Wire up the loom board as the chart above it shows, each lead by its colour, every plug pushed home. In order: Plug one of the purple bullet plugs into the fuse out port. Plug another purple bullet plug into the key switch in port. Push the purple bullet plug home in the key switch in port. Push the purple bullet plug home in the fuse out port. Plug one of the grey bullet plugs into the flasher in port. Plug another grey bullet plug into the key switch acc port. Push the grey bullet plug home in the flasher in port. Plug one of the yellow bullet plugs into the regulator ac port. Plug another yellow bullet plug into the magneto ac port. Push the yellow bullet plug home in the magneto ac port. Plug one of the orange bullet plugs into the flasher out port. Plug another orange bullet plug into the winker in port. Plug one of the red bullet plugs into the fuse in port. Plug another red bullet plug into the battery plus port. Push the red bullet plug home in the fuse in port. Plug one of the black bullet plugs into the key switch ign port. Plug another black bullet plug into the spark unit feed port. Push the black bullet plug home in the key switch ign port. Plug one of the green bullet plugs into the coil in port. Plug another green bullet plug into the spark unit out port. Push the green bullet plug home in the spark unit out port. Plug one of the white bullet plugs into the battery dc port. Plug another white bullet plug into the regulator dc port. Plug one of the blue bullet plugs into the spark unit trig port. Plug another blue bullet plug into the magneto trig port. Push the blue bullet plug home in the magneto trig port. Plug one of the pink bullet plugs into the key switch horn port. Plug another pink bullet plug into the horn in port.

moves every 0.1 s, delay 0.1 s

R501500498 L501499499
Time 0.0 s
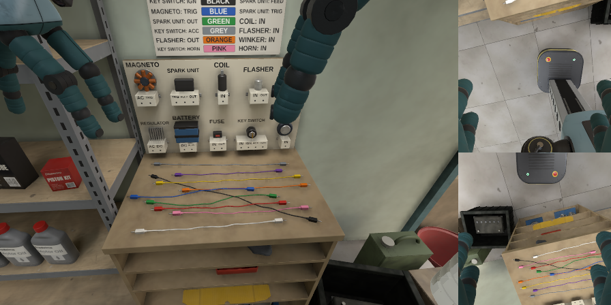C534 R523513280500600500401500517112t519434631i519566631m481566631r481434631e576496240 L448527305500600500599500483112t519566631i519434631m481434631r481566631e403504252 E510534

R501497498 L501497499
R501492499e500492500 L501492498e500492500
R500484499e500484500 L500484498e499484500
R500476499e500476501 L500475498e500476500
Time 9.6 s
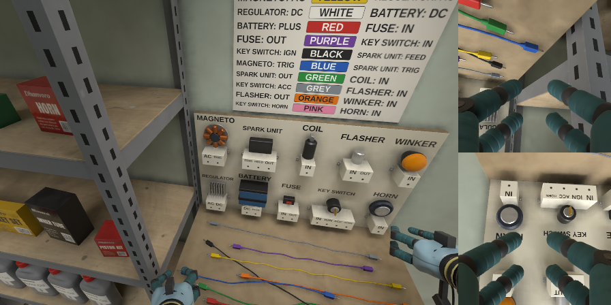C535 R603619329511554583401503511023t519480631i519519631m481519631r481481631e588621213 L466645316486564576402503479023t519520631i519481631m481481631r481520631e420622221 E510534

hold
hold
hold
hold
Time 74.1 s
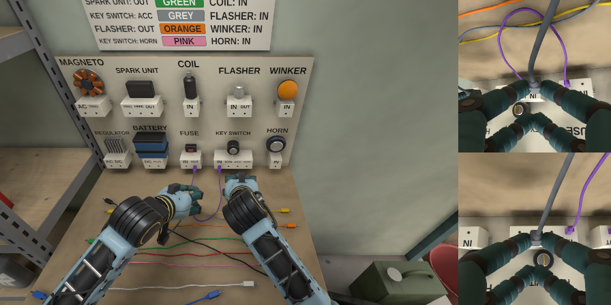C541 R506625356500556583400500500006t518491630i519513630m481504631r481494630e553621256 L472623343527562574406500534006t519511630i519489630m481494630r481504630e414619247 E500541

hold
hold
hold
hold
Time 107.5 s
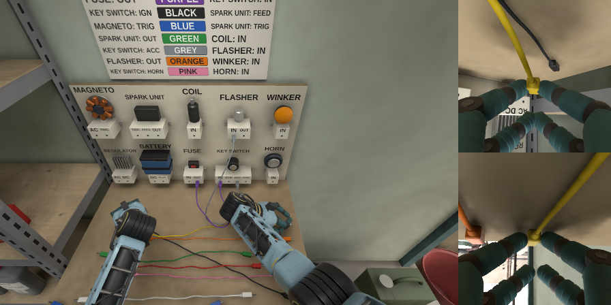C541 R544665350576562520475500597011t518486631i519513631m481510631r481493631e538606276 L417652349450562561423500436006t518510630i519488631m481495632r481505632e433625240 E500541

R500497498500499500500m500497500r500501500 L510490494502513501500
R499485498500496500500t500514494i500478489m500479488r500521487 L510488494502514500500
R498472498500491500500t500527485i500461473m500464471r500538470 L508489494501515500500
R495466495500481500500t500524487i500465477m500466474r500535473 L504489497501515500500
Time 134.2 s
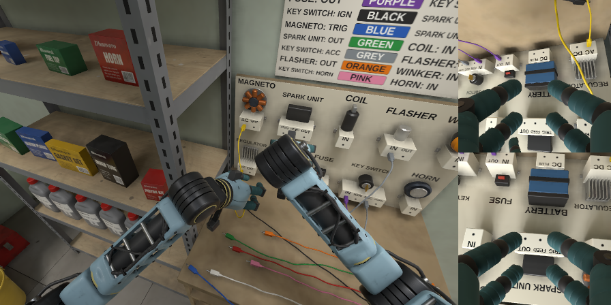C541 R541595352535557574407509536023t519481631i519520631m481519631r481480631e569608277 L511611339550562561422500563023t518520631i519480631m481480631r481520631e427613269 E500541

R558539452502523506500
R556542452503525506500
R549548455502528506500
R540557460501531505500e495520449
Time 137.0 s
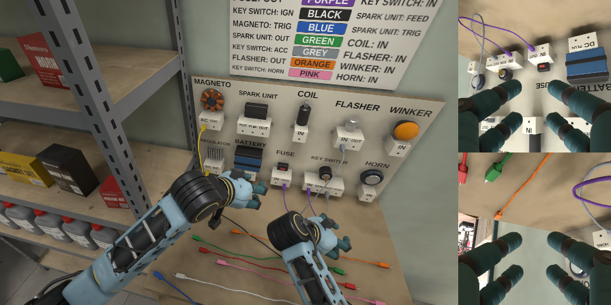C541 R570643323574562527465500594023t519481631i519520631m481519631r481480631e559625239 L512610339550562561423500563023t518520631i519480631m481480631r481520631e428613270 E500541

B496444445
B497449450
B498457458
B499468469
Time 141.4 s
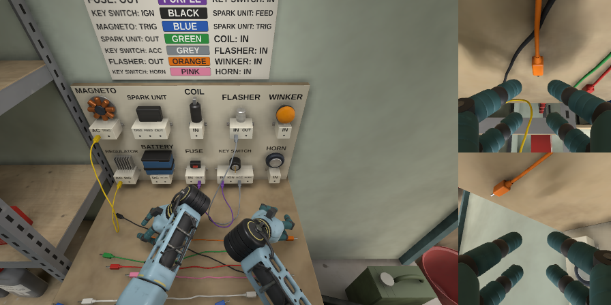C541 R534646339550562561423500563023t519481631i519520631m481519631r481480631e550624244 L435660337427568500500500400023t518520631i519480631m481480631r481520631e453617264 E500541

L498514498
L499511498500499502500
hold
hold
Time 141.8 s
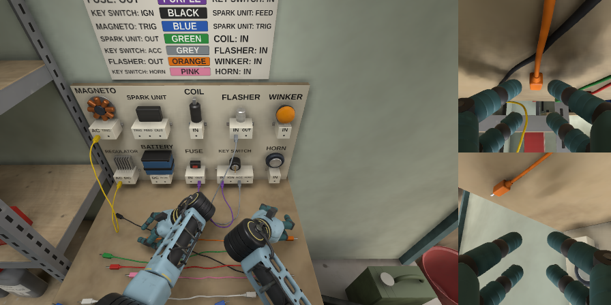C541 R534646339550562561423500563023t519481631i519520631m481519631r481480631e550624243 L434665336421561496505500400023t518520631i519480631m481480631r481520631e454614267 E500541

L500501499
hold
hold
L502500499t500495500i500504500m500505500r500495500
L503500499
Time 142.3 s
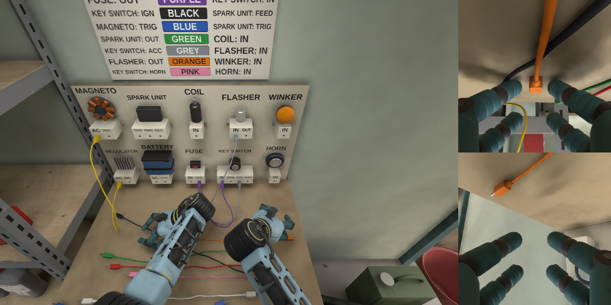C541 R534646339550562561423500563023t519481631i519520631m481519631r481480631e550624244 L434665336421561496505500400023t518520631i519480631m481480631r481520631e454614268 E500541

Lt500494500i500504500m500505500r500495500
L502500498500500500500t500494500i500505500m500505500r500495500
Lt500494500i500505500m500505500r500495500
Lt500494500i500505500m500505500r500495500
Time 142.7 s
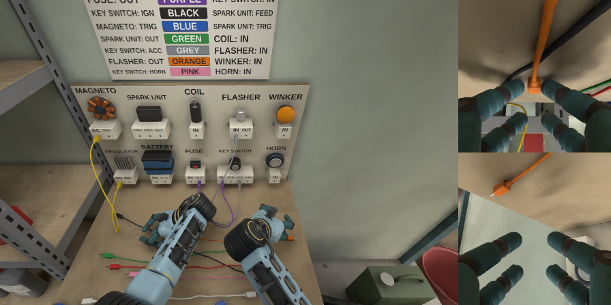C541 R534646339550562561423500563023t519481631i519520631m481519631r481480631e550624244 L435665336421561496505500400013t518512631i519483631m481486631r481514631e454614267 E500541

Lt500494500i500506500m500505500r500495500
Lt500499499i500501499m500505500r500495500
Li500501499m500505500r500495500
Lt500498499i500503499m500503500r500497500
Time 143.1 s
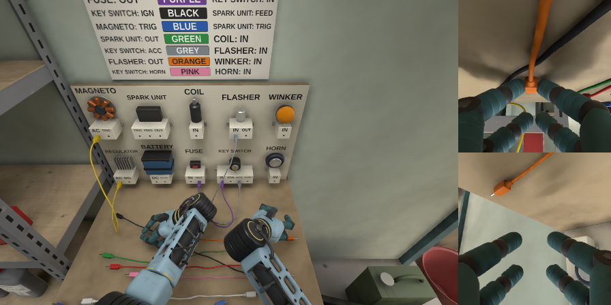C541 R534646339550562561423500563023t519481631i519520631m481519631r481480631e550624244 L435665336421561496505500400009t518509632i519484632m481492631r481508631e454614267 E500541

L500500499t500483493i500525489m500520489r500480489
L500498499t500471482i500542472m500536471r500463470
L499489497500504500500t501464471i500551453m500544453r500456452
L499481495500508500500t501467475i500549457m500541458r500458458
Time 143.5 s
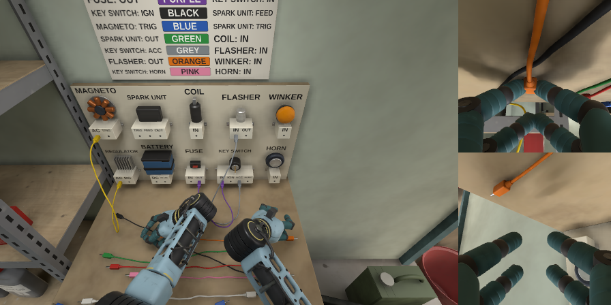C541 R534646339550562561423500563023t519481631i519520631m481519631r481480631e550624243 L435665336421561496505500400005t518506630i519485631m481495630r481505630e454614267 E500541

Re511499509 L500482494500508500500t500473481i500545466m500536468r500463467
R499499499e522498518 Lt500477486i500540473m500531475r500468475
Re529496525 Lt500474483i500544468m500535470r500464470
R503502500500503500500e521495523 L500499496500507500500t500478487i500538475m500530477r500470477
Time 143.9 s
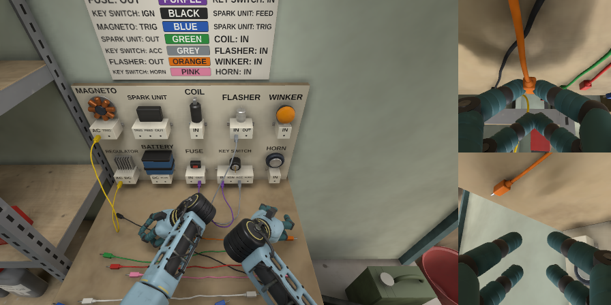C541 R534646339550561561423500563023t519481631i519520631m481519631r481480631e553624246 L435660335421562503497500400005t519506630i519485631m481495630r481505630e453617262 E500541

R507503499500510500500e506495517 L499497490500520500500t500484492i500531483m500523485r500477485
R510506497500518500500 L500496484500532500500
R514508496500526501500 L501496481500538500500t500480489i500536479m500528481r500472480
R515513497499531502500 L507493487500540501500t500476485i500540473m500532475r500468475
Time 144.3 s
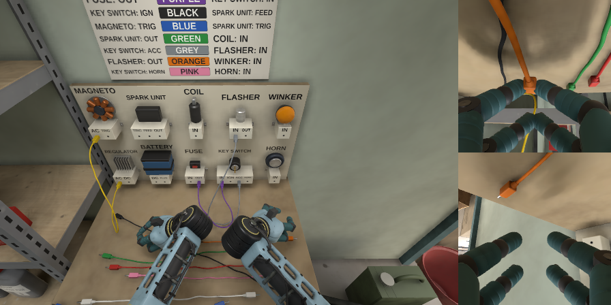C541 R536648338558561554432500574023t519481631i519520631m481519631r481480631e556623252 L435659332425562522472500404005t519506631i519485631m481495630r481505630e447622252 E500541

R516519499497533505500 L515489500500540501500t500473482i500544468m500536470r500464469
R512523499496529508500 L522485512500536501500t500470479i500547462m500539464r500461464
R508524499495522510500 L525483519500528500500t500468476i500549456m500541459r500458458
R504518499496513509500 L521485517500519500500t500467474i500550452m500542455r500458455
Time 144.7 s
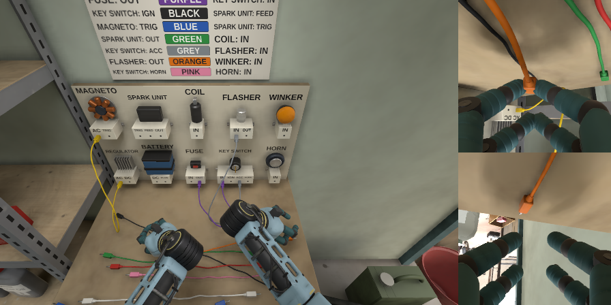C541 R542654338570567527464500593023t519481631i519520631m481519631r481480631e547620259 L441655333442562553433500426005t519506630i519485631m481495630r481504630e436625238 E500541

R502510498498506506500 L513490510
Lt500471479i500547461m500539464r500461463
Lt500476485i501542470m500533473r500466472
Lt500481489i501536478m500527481r500472480
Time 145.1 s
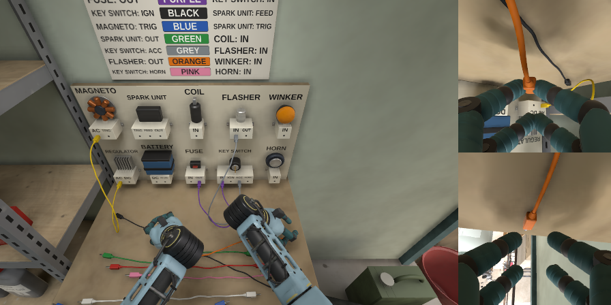C541 R542658337567572519472500596023t519481631i519520631m481519631r481480631e544618261 L445652337449562560424500435004t519506630i519485631m481496629r481505630e434625239 E500541

Lt500484492i501531483m500522486r500477485
Li501531483
hold
R501499500
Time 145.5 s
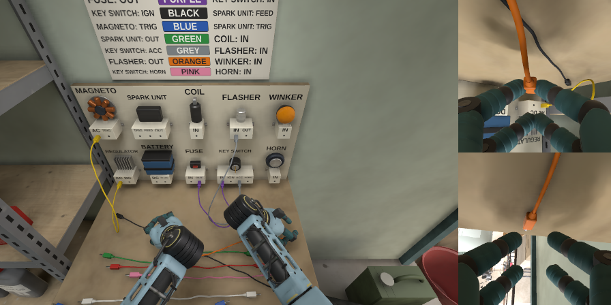C541 R542658338567572520472500596023t519481631i519520631m481519631r481480631e544618261 L445652337449562560424500435005t519507630i519485631m481495630r481505630e434625239 E500541

hold
hold
R501500499
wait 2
R505504499502500495500 Li501531483
R508509498503501491500 Li501531483
R510514498503501489500 Li501531483
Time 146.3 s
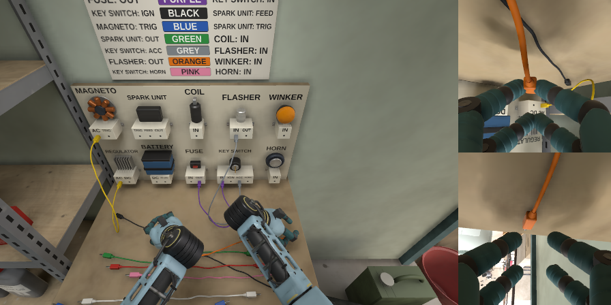C541 R544659338569570520472500596023t519481631i519520631m481519631r481480631e545618261 L445652337449562560424500435005t519507630i519485631m481495630r481505630e434625239 E500541

R508516498503500491500 Li501531483
R505514498502500494500 Li501531483
R502511498 Li502531482
R500506499 Li502531482
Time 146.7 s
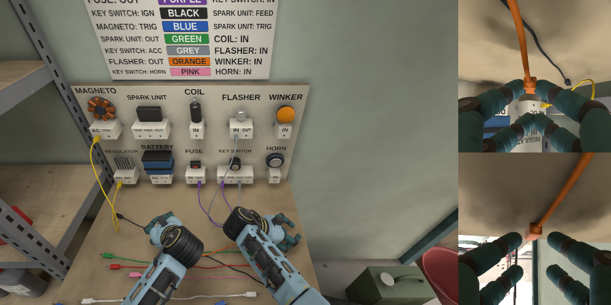C541 R546664337576561522473500596023t519481631i519520631m481519631r481480631e545618261 L445652337449562560424500435005t519507630i519485631m481495630r481505630e434625239 E500541

Li502531483
Li502531483
Li502531483
Li502531483
Rt500506500i500494500m500495500r500505500 L501498500i502531483
L504493501501501500500i502531483
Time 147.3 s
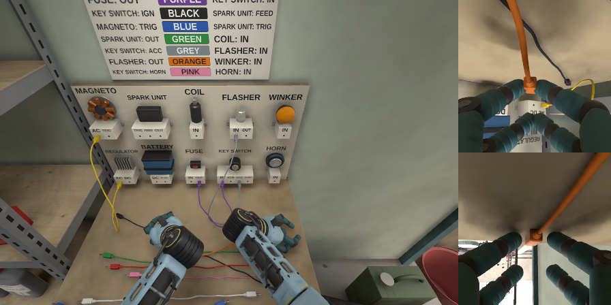C541 R546665337576561522473500596022t518481631i519519631m481519631r481480631e544618262 L445652337449562560424500435005t519507630i519485631m481495630r481505630e434625239 E500541

R499500499t500506500m500495500r500505500 L508485502501503500500i502531482
Rt500506500i500493500m500495500r500505500 L514476504501505500500i502531482
Rt500506500i500493499m500495500r500505500 L519469506501506500500t499484492i502531482
Rt500506500i500493499m500495500r500505500 L521465507501506500500i502531482
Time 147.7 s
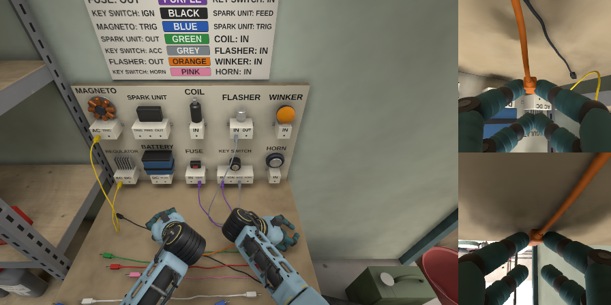C541 R546665337576561522473499596011t518488632i519515632m481513631r481487631e544618262 L448647339451561562422500438005t519507630i519485631m481495630r481505630e434625240 E500541

Rt500501499i500497499m500495500r500505500 L522464507500506501500i502531482
R501500499t500500499m500495500r500505500 L522463507500507501500i502531483
Rm500495500r500505500 L522463507501507501500i502531483
Rt500509497i500486495m500491496r500510496 L522464507501507500500i502531482
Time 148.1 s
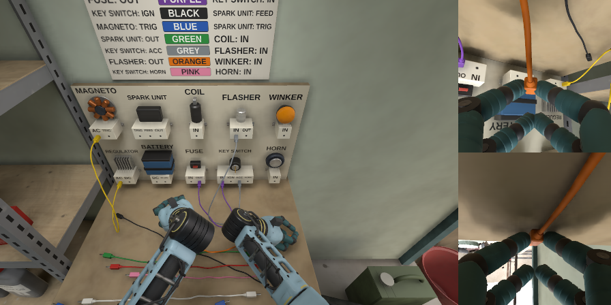C541 R546665337576561522473499596010t518489632i519515632m481508631r481492631e544618262 L456634341456561566417500444005t518507631i519485631m481495630r481505630e438624245 E500541

Rt500524487i500466480m500472480r500529480 L522464507501507500500i502531482
Rt500534476i500453460m500459461r500542460 L522463507501506500500i502531482
R501497499t500535472i500450452m500457454r500543453 L522463507501506500500i502531482
R500485500500497500500t500533475i500452456m500459459r500541458 L522463507501507500500i502531482
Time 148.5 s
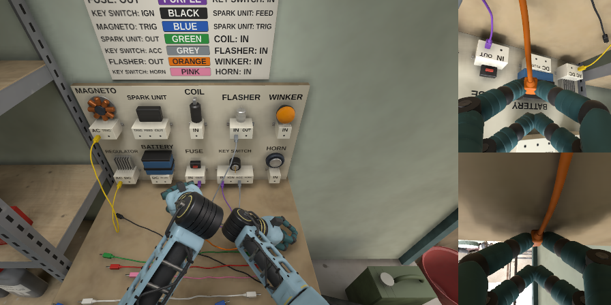C541 R546665337576561522473500596005t518492630i519513632m481504629r481495630e544618262 L464621344461560570413501451005t518507631i519485631m481495630r481505630e442623251 E500541

R500472501500493500500t500527482i500456465m500464468r500537467 L522464507501507500500i502531482
R500462505500484500500t501522487i500462474m500470477r500531476 L522464507501507501500i502531482
R500458508500475500500t501520489i500465478m500473481r500527480 L523466507501507500500i502531482
R500458511500468500500t500523486i500461473m500469476r500532475 L526469509501508500500i502531482
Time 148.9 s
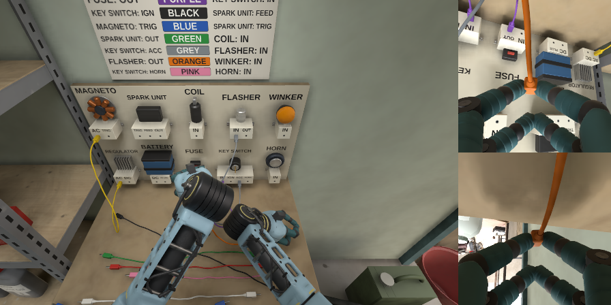C541 R546656339573562531461500592005t518492630i519514632m481505630r481495630e547619259 L472609347467559573409500458005t518507631i519485631m481495630r481505630e447620259 E500541

R500461512500465500500t500527483i500457467m500465470r500536469 L530474510501510500500i502531482
R500463512500464499500t500530480i500454461m500462465r500539464 L535481511502511501500i502531482
R499464513500464499500t500532476i500451455m500459459r500542458e544500493 L537489512502512501500i502531482
R499463513501464499500t500533475i500450452m500458456r500543455 L538496513502512500500t501481490i502533480m500525483r500474483
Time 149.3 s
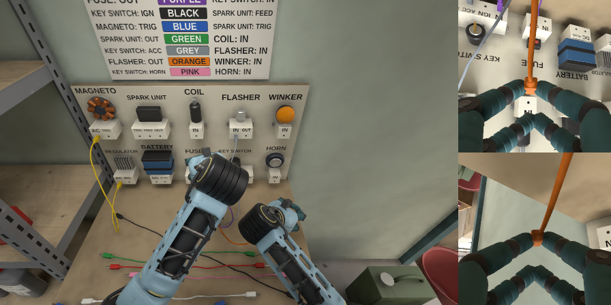C541 R545642344554562557427500568005t518492630i519513632m481504629r481495630e560622254 L482600352475558577405500469005t518507631i519485631m481495630r481505630e453615265 E500541

R499463513501465500500 L538501513501512500500t501478487i501538475m500530478r500470477
R500464512501465500500 L538505513501512500500t501475485i501542470m500534473r500466473e505491511
R500464512500465500500 L539506513501513500500t500472481i501545464m500537467r500463467e499489516
R500464513500465500500 L537507515502513500500t500469478i501548458m500540462r500460461e499488516
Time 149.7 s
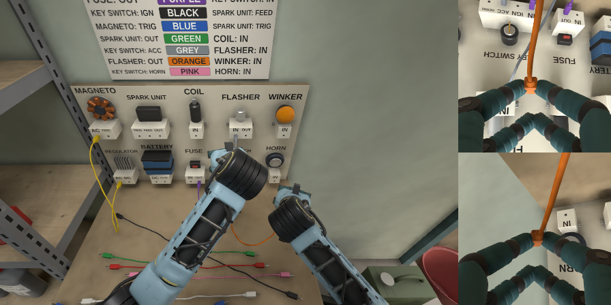C541 R544630349525562575405500532004t518493630i519513632m481504629r481495630e575620252 L496601357486557581401500483005t519507631i519486631m481495630r481505630e457612269 E500541

R499464513500464500500 L535506518501512500500t500466474i501550452m500542456r500458455
R499463513501464500500 L529504524501510499500i501550452
R499464512501465500500 L522501529501508499500t500467475i501550452e505482519
R500469510501471501500 L512499528i501550452r500458456e498481521
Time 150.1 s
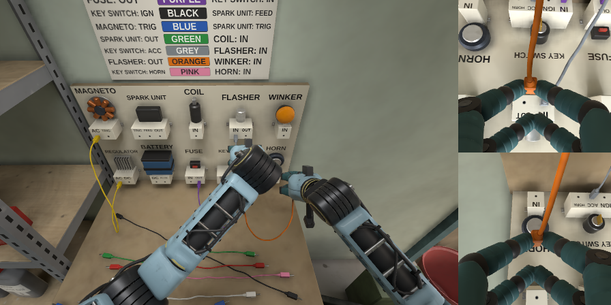C541 R543618354492562578401500489004t518493630i519513632m481504629r481495630e589613254 L509603364496556583400500496004t518506630i519486631m481495629r481504629e458608274 E500541

R499477508500479501500 L503498523e497484518
R499486504500488501500 L498498513e497490510
Rt500531478i500452455m500460460r500541459
R500497499500498500500t500527483i500456464m500464469r500537468 Lt500471480i501546460m500539464r500461464
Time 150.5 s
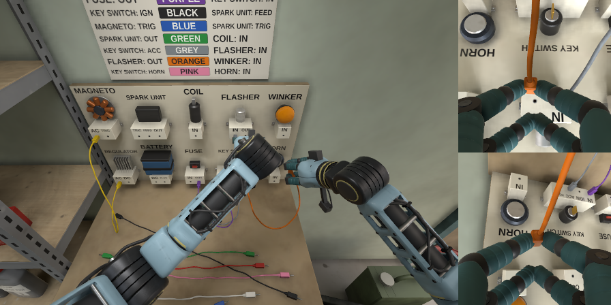C541 R542610356473562574406500466004t518493630i519513632m481504629r481495630e597606257 L511602372499556583400500499004t518506630i519486631m481495629r481504629e458602280 E500541

Rt500522488i500461473m500470477r500531476 Lt500475485i501542469m500534473r500466473
Rt501517492i500468481m500477485r500524484 Lt500481490i502536477m500527481r500473481
Rt501516492i500469482m500478486r500523485 Lt500484493i502531483m500522486r500477486
Lt500484492i502531482
